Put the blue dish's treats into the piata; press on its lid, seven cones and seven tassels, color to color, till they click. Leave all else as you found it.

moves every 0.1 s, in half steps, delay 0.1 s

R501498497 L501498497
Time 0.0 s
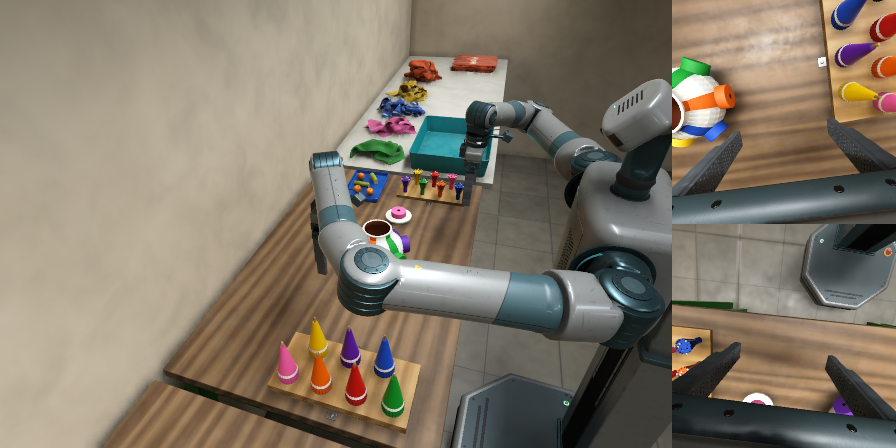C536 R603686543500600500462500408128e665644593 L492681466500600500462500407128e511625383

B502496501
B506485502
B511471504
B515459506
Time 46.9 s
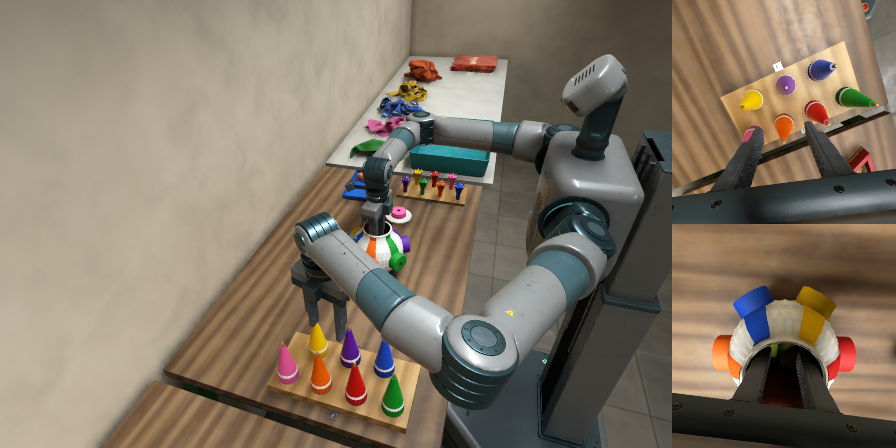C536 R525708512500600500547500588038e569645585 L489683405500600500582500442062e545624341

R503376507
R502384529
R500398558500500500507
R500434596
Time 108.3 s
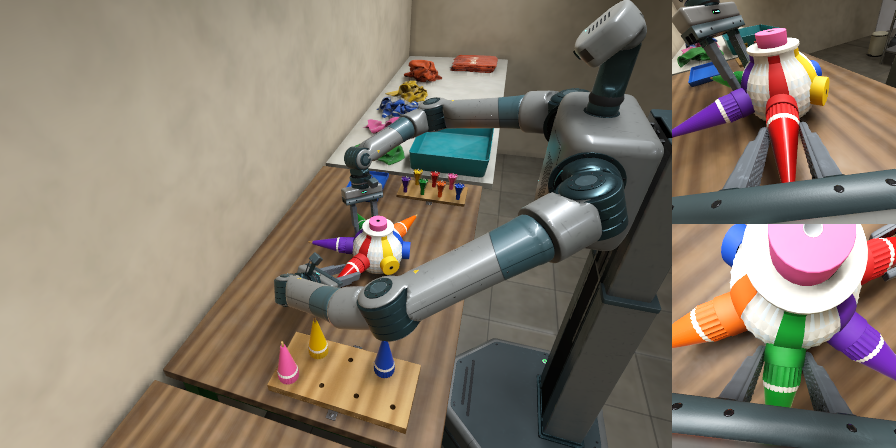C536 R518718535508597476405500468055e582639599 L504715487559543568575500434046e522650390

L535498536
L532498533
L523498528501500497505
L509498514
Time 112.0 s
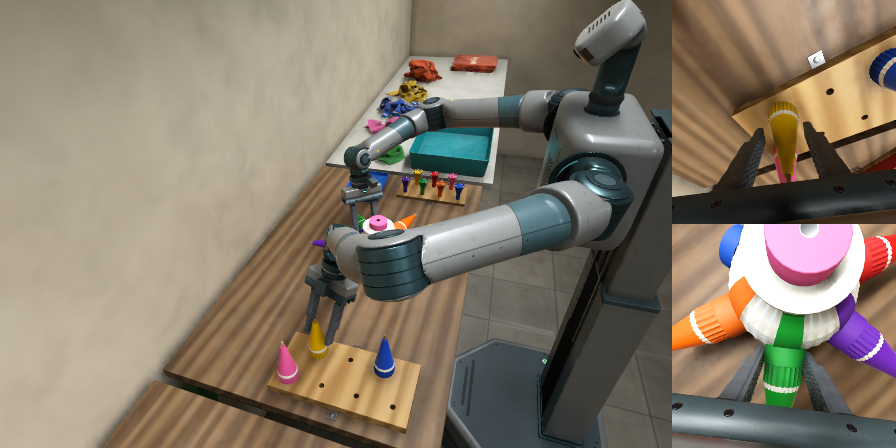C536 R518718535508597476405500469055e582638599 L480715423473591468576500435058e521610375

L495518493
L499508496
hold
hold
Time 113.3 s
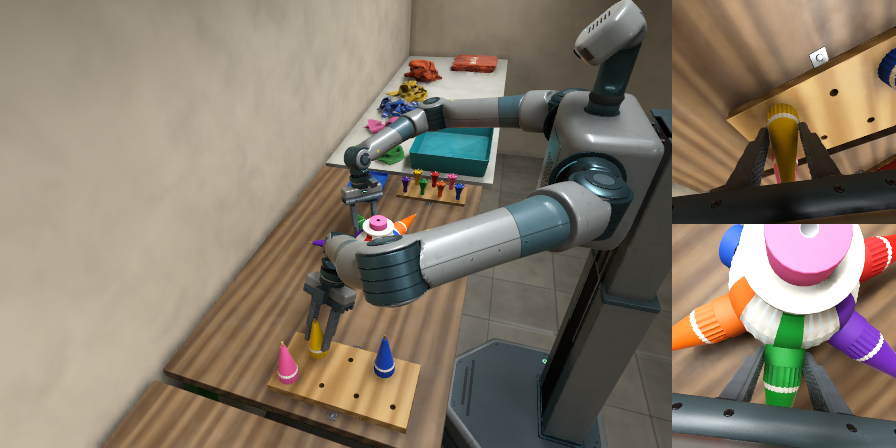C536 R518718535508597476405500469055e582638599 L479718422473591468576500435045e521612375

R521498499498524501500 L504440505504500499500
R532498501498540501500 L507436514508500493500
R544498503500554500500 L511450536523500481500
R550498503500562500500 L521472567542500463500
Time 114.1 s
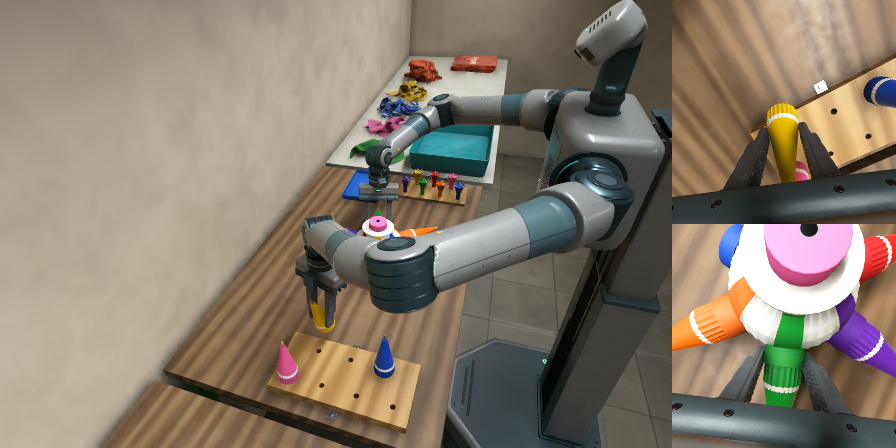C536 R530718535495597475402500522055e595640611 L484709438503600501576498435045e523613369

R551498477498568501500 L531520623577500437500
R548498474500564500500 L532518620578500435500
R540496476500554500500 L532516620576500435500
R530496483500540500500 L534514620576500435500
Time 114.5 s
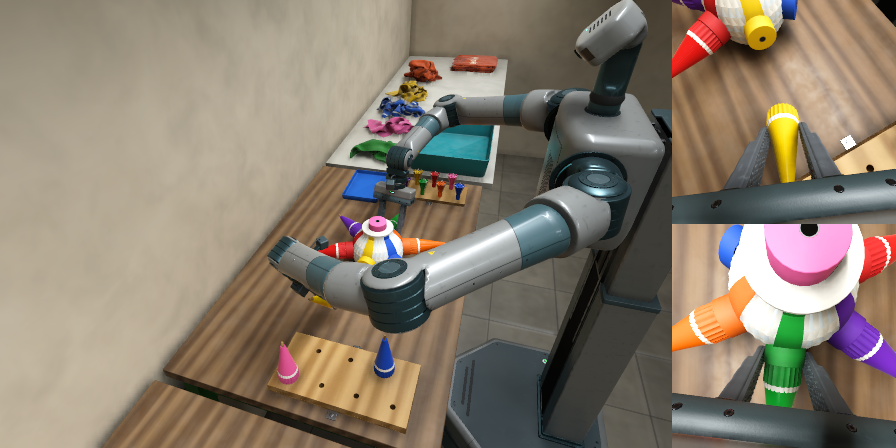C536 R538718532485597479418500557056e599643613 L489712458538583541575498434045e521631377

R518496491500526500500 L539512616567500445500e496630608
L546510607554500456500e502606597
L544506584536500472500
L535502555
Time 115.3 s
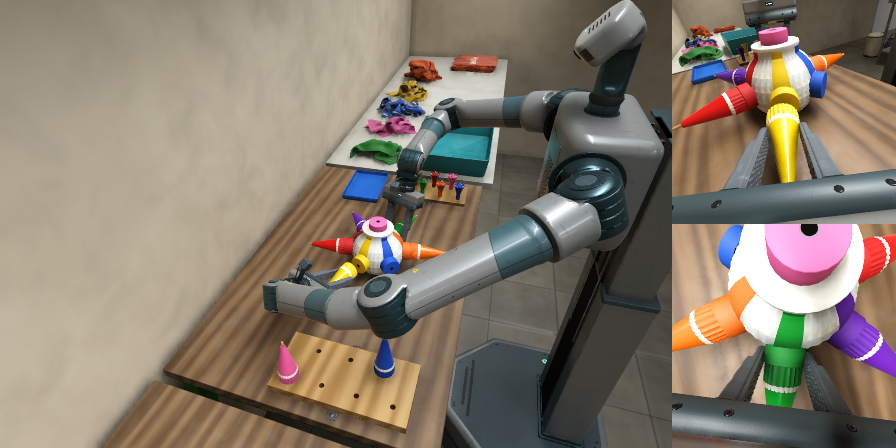C536 R541718529482597481427500568056e600645612 L498715482561542567574500433045e522652393

hold
hold
hold
hold
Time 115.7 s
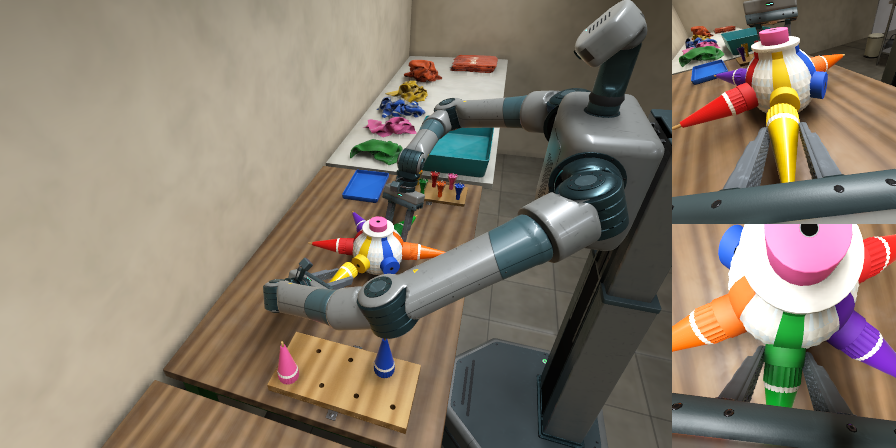C536 R541718529482597481427500568056e600645612 L498715482561542567574500433045e522652393

L508498499500498500500
L512498498
L514498497500496500500
L514498497
L513498501
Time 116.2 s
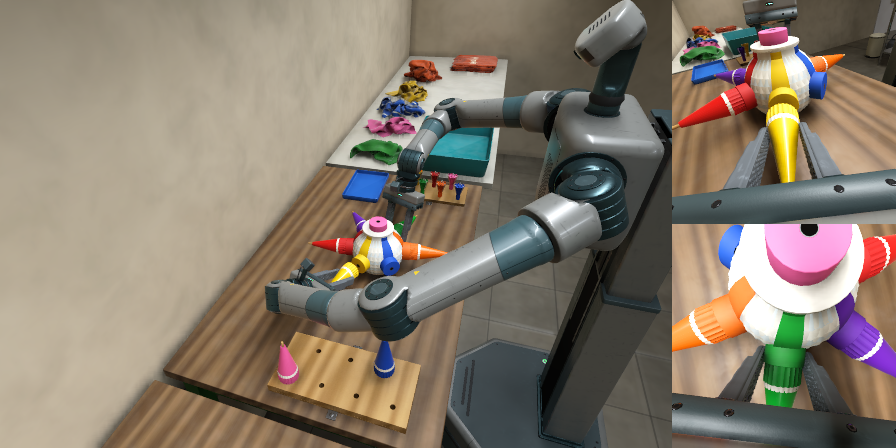C536 R541718529482597481427500568056e600645612 L499715482560542568575500434045e523652390

L514498508
L518498515
L520498518
hold
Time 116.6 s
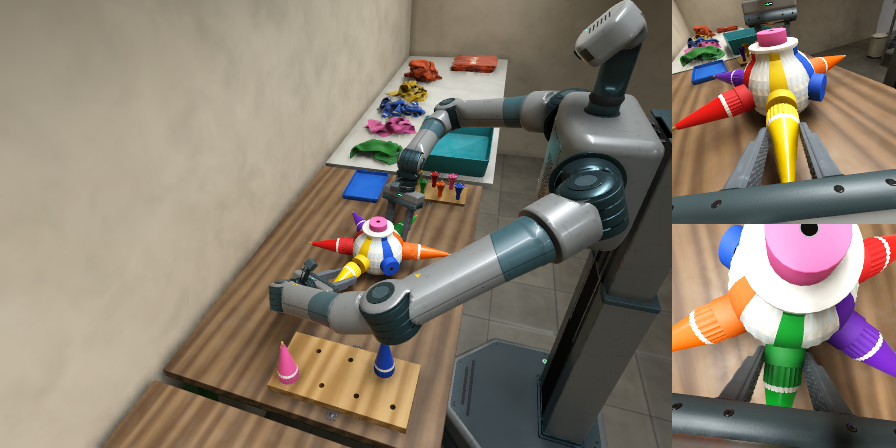C536 R541718529482597481427500568056e600645612 L501715483560542568575500434045e523652389

hold
L505498502
hold
hold
L509498507
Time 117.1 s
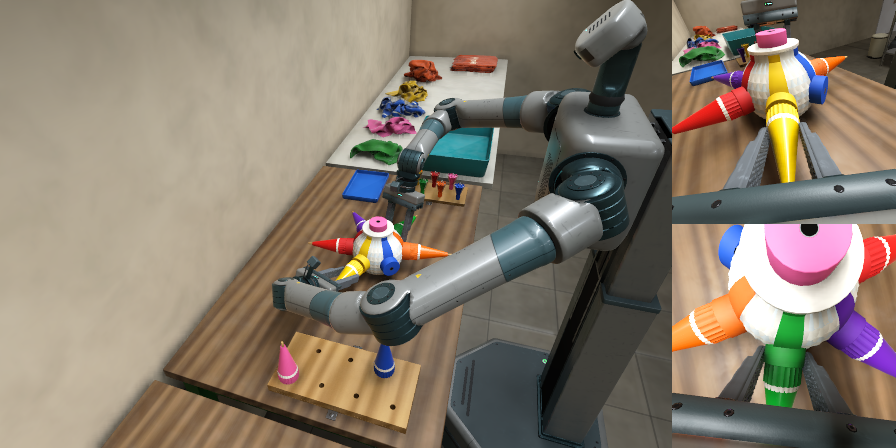C536 R541718529482597481427500568056e600645612 L502716484560542568575500434045e523652389

L514498516
L520496520
L521496522
L527496526500500500500
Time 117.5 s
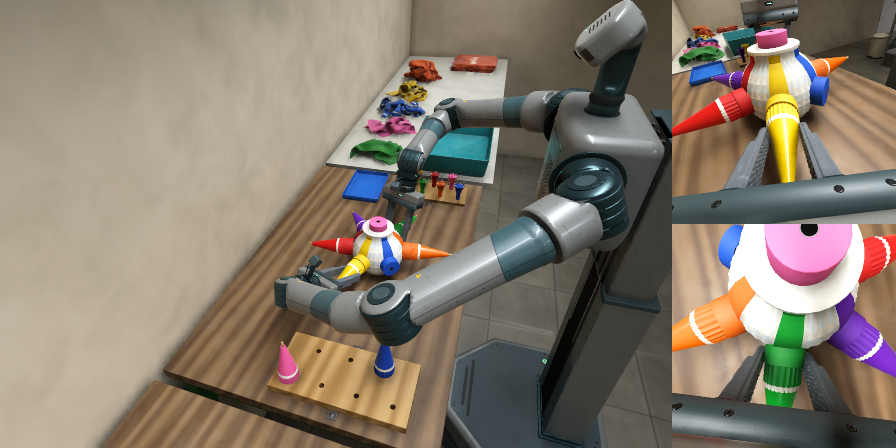C536 R541718529482597481427500568056e600645613 L504715486559542569576500435045e523652388

L530498529
R497496499498502501500 L528498528
L524498523
L514498510
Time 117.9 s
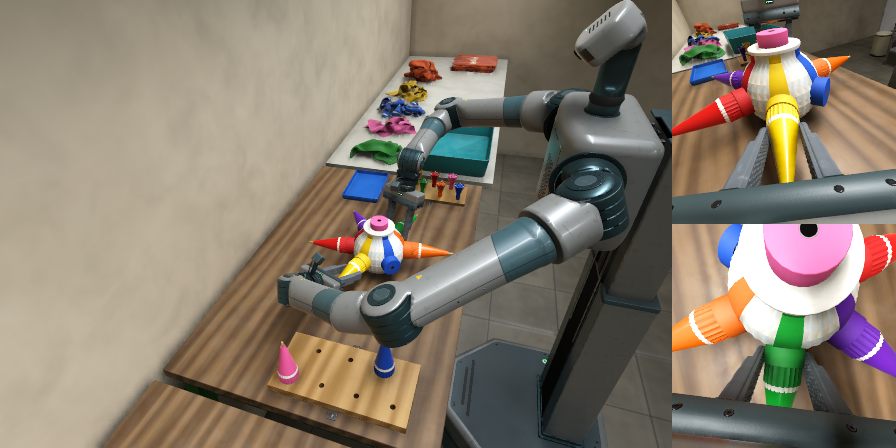C536 R542718531483597482427500568056e600645613 L505715487558543569576500435045e523652388

L504498500
L504498499
L504498499
hold
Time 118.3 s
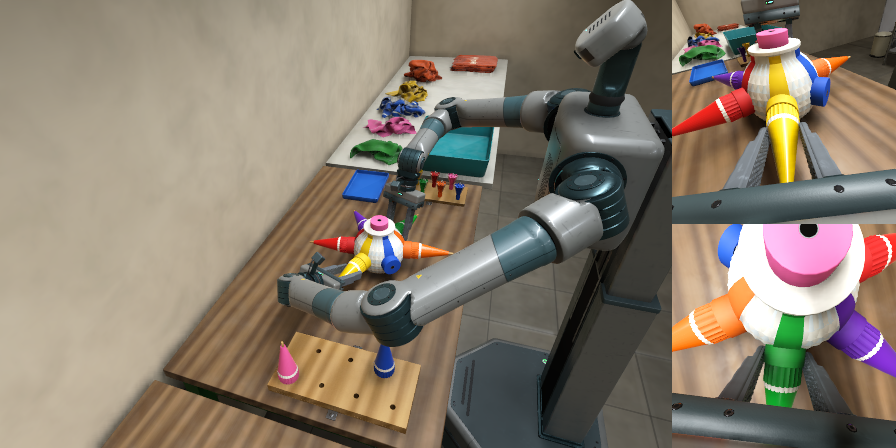C536 R542718531483597482427500568056e600645613 L504715487559543569576500435045e523652388

hold
hold
hold
L507498502500502500517
hold
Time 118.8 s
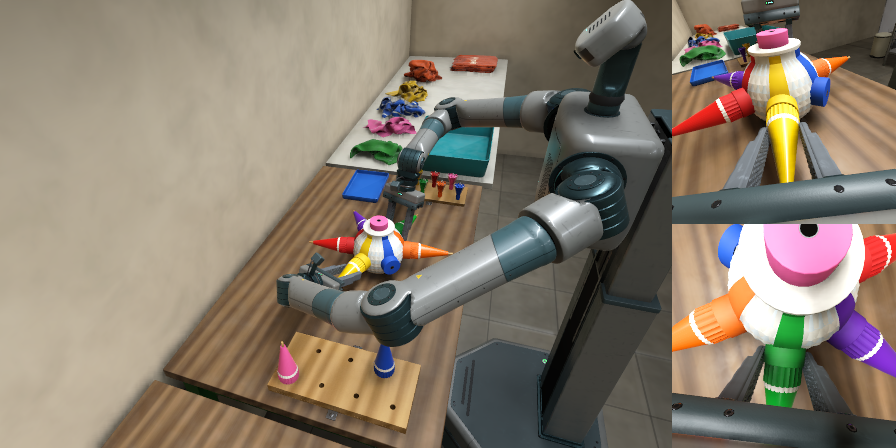C536 R542718530483597482427500568056e600645613 L504715487559543569576500435045e523652388

R496498495
hold
L499488496
L495472491498500501500
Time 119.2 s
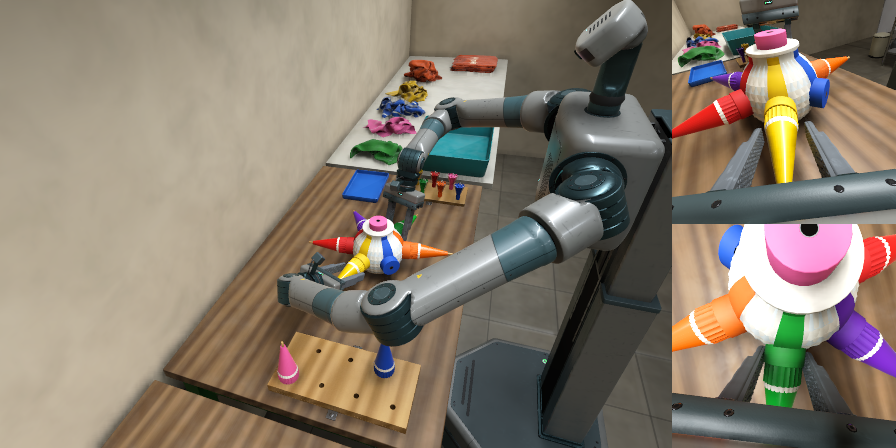C536 R541718530483597482427500569056e600645613 L505715487559543568576500435062e523652389

L489448483495500504500
L485424471492498507500e489438466
L485414454482492515500
L493418430469486525500
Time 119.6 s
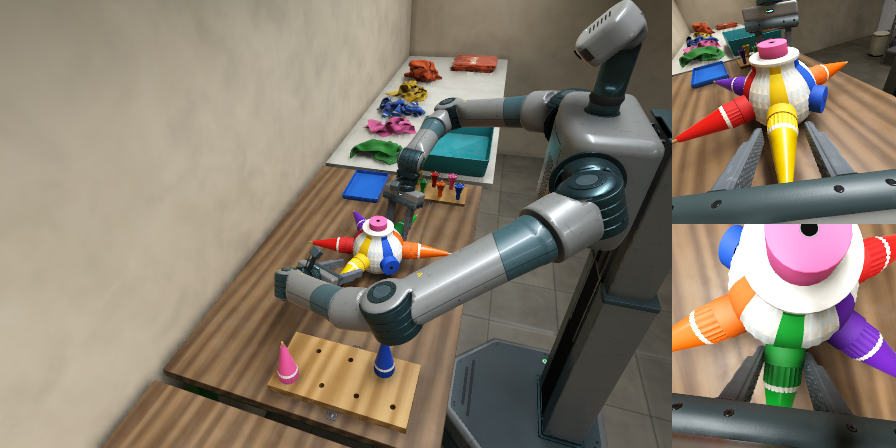C536 R541718530483597482427500569056e600645613 L503709485558545568576500435062e522647385

L505442404453476535500
L520470382439468542500
L532494369429462545500
L539506364424460543500
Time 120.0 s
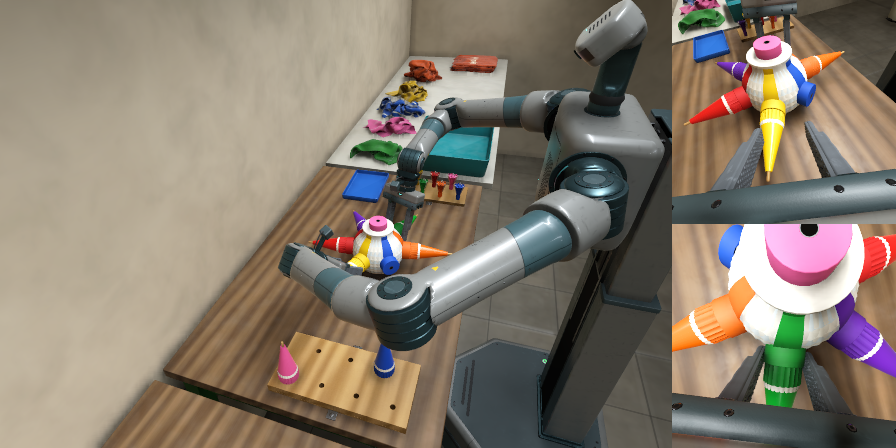C536 R541718530482597482427500569056e600645613 L504699468537574557585499447062e528622361

L544512360418460539500
L544512355414458534500e513414484
L546512348409456532500e495428515
L548508343405456527500e476442545
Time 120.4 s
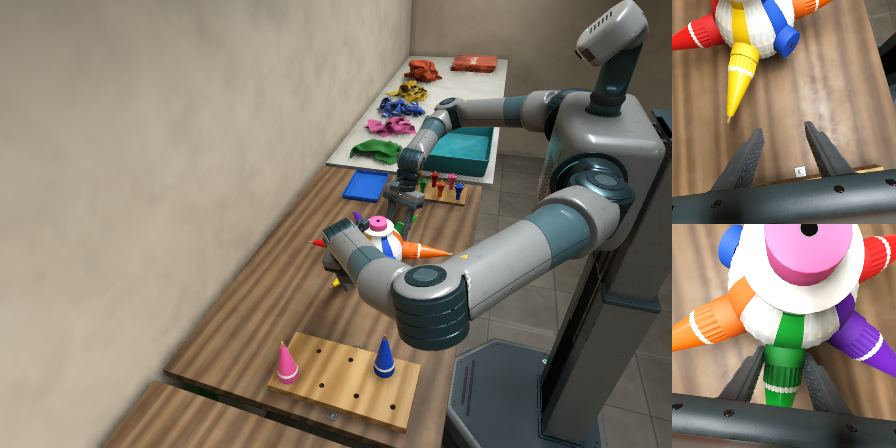C536 R541718530482597482428500569056e600645613 L511701445509597522595498468062e532607355

L548510343407456520500
L544518349414460515500e463502561
L538534366429468509500e469532548
L528552398450480504500e478546527
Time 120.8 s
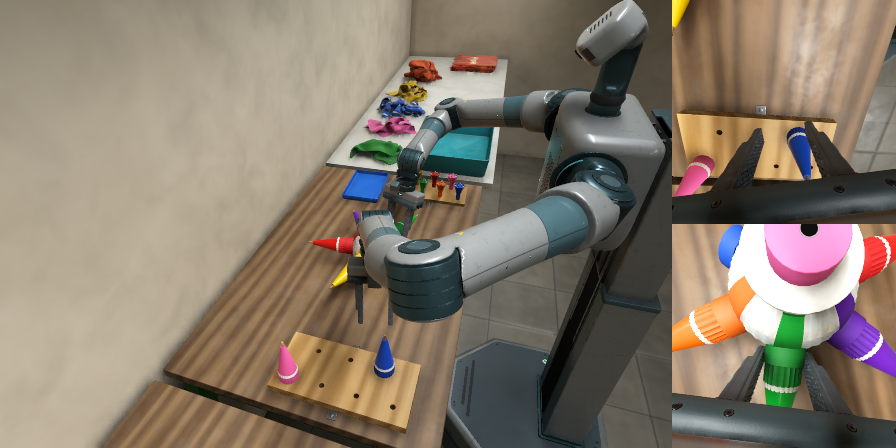C536 R541718530482597482427500569056e600645612 L519704421498596474600500493062e528604362

L516562428472490500495e490556512
L509560454e498552501
Re498496501 L505550468
L503536480498500501500
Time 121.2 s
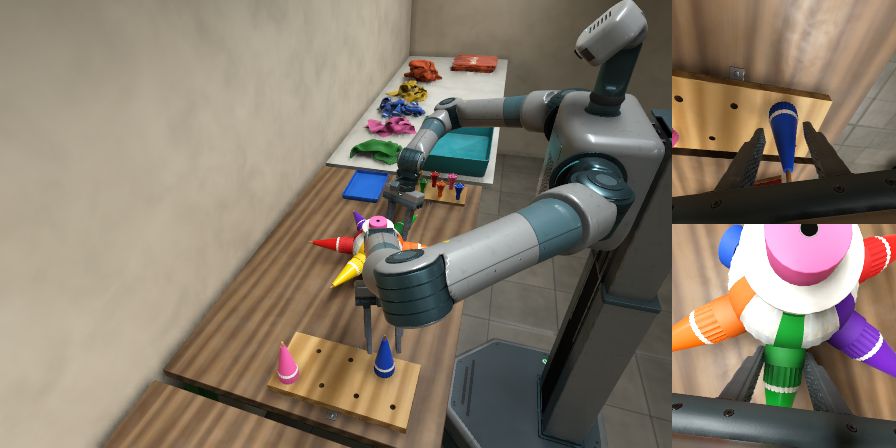C536 R541718530482597482427500569056e600645613 L521713409500591458600500500057e527612362

L502522489
hold
hold
hold
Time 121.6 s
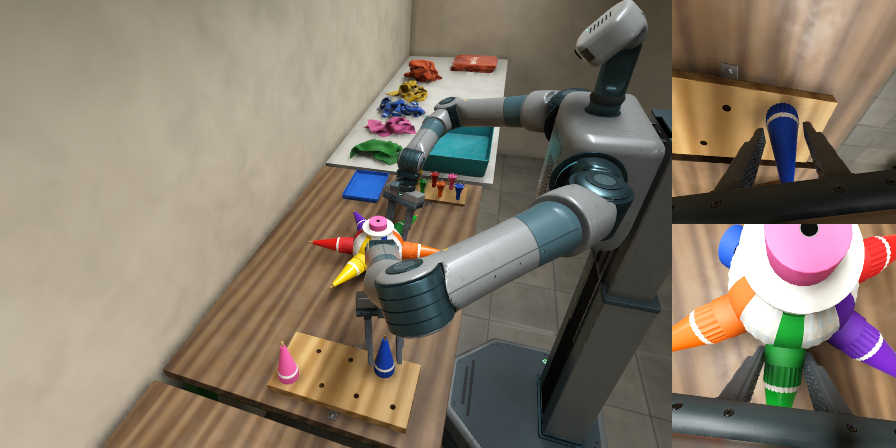C536 R541718530482597482427500569056e600644613 L521717407500591458600500500057e527614362

hold
hold
hold
L502500499
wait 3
L502498499500500500495
hold
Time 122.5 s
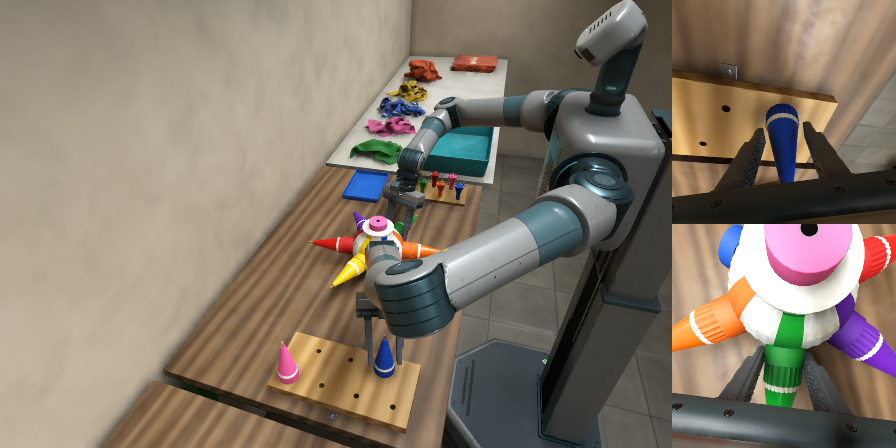C536 R541718530482597482427500569056e600644613 L521718407500591458600500500052e527614362

L502498499500500500495
hold
L502498499500500500496
hold
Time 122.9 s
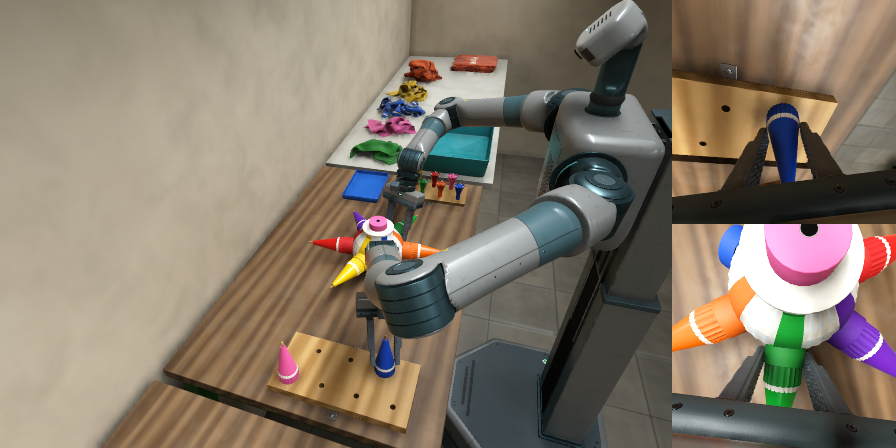C536 R541718530482597482427500569056e600644613 L521718407500591458600500500046e527614362

R499498498498502501500 L502490499500500500496
R502498495498508501500 L500466500
R508498486500518500500 L500444504503500501500
R515498477500534500500 L493434515509504501500
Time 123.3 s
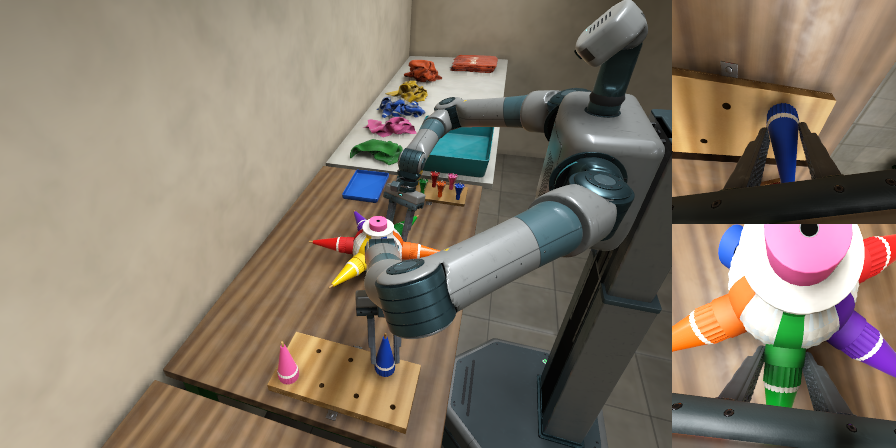C536 R542718529481597482430500571056e600645612 L521714407500591458600500500045e528612360

R522498468500550500500 L484444538523510498500
R527498462500560500500 L465468579547522495500
R527498458499566498500 L450492617571534491500
R525496452499568498500e461540448 L440510642587540487500e531520457
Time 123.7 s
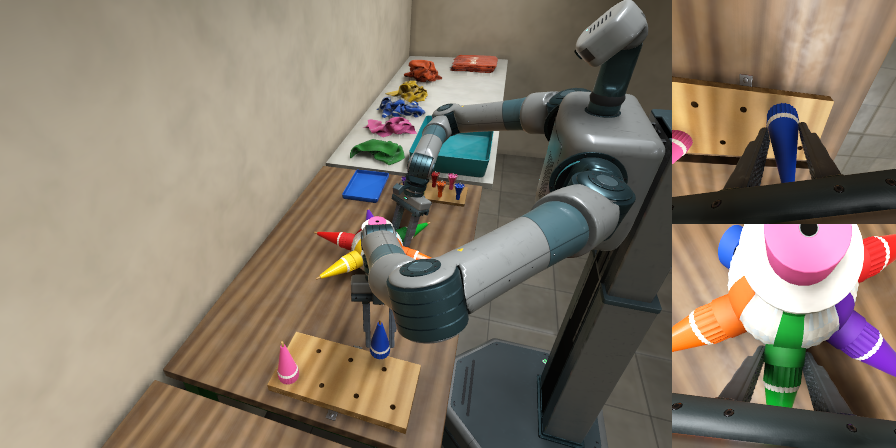C536 R546718523477597489456500590056e596651607 L517707417499598479599498489045e532609354

R522496449500566500500e456542440 L437518652594542482500
R515496449498564501500e457540435 L437520647592540478500
R510498453498560501500 L442518641587538476500
R507498457498556501500 L443514634582536474500
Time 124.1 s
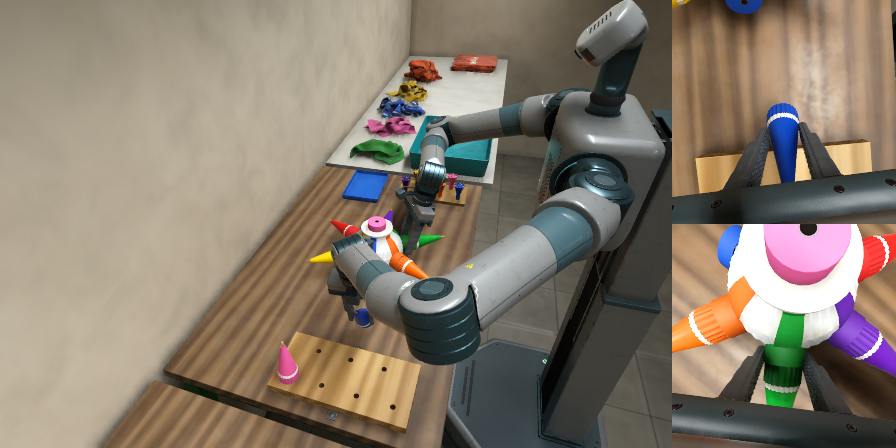C536 R548718515474597498492499600056e589658597 L507711441514595527594497465045e534616352

R506498459497552499500 L446512631578536469500
R505496466497542499500 L452510623573534466500
R504496475498530501500e475510462 L461508613567530467500
R504498483498520501500e480498475 L469506601558526468500
